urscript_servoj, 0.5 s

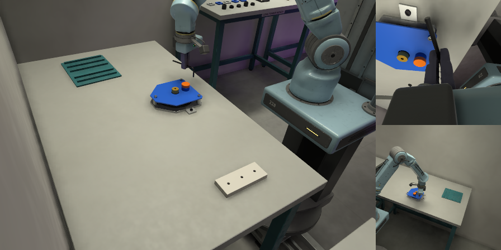R joints 35 31 0 112 -10 45 19, 438 -262 90, -2 4 -100, -92 -39 0, 3. Torso joints 530. Base. Camera 924 502 543, -44 -65 -62, -85 52 6
servoj([0.6164, 0.5421, 0.0024, 1.9585, -0.1726, 0.7892, 0.3271])
rq_move(243)
set_torso([0.530])
set_base([0.000, 0.000, 0.0000])

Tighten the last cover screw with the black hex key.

servoj([0.7200, 0.5138, 0.2259, 2.0220, -0.3908, 0.7857, -0.2273])
rq_move(255)
